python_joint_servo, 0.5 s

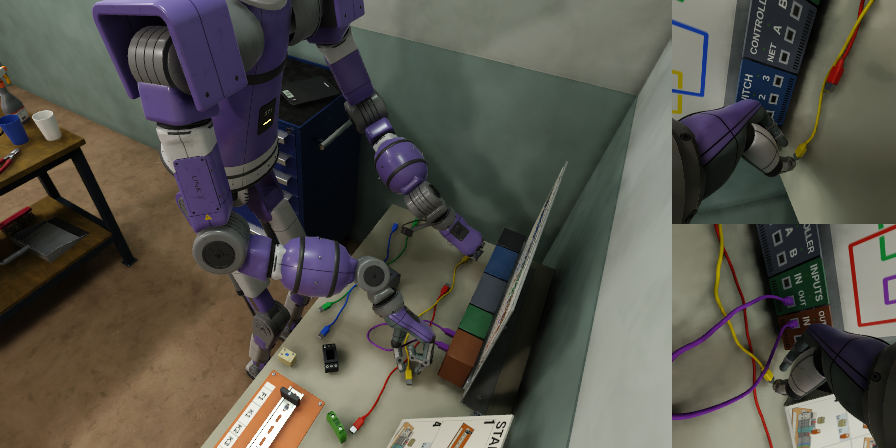R joints 28 12 -36 78 -28 -50 16, 495 -149 707, 24 -52 -82, 91 42 0, 7, tips 15 31 124, 16 63 125, 6 44 74, -10 41 66. L joints 31 23 -41 80 -23 -53 27, 490 228 707, 16 55 -82, -96 29 0, 10, tips 15 -29 124, 15 -64 125, 6 -43 74, -10 -40 66. Torso joints 486. Base. Camera 562 -591 1526, -36 62 -70, 85 52 2
right.servo_j([0.497, 0.218, -0.635, 1.364, -0.492, -0.864, 0.280])
right.gripper.move(0.007)
right.move_thumb(0.015, 0.031, 0.124)
right.move_index(0.016, 0.063, 0.125)
right.move_middle(0.006, 0.044, 0.074)
right.move_ring(-0.010, 0.041, 0.066)
left.servo_j([0.533, 0.406, -0.712, 1.395, -0.404, -0.925, 0.466])
left.gripper.move(0.010)
left.move_thumb(0.015, -0.029, 0.124)
left.move_index(0.015, -0.064, 0.125)
left.move_middle(0.006, -0.043, 0.074)
left.move_ring(-0.010, -0.040, 0.066)
torso.move(0.486)
base.move(0.000, 0.000, 0.000)

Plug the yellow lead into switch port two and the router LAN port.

right.servo_j([0.501, 0.183, -0.635, 1.281, -0.552, -0.821, 0.335])
right.gripper.move(0.009)
right.move_thumb(0.015, 0.029, 0.124)
right.move_index(0.015, 0.064, 0.125)
left.servo_j([0.540, 0.368, -0.716, 1.305, -0.452, -0.873, 0.507])
